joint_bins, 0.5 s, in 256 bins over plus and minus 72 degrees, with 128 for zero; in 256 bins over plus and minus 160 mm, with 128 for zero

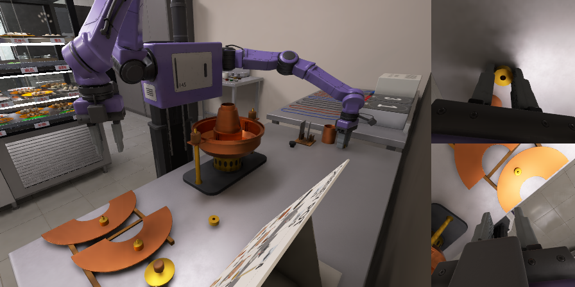R joints 158 -5 -38 120 38 -55 -10, 378 -439 224, 0 0 -100, -44 -90 0, 36. L joints 90 44 53 46 97 75 -31, 600 478 17, 0 0 -100, -10 -100 0, 28. Torso joints 725. Base. Camera 928 -561 455, -70 59 -41, 65 76 -2

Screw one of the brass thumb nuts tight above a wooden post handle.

128 128 128 128 128 128 128 97 153 141 121 162 115 135 157 50 128 128 128 128
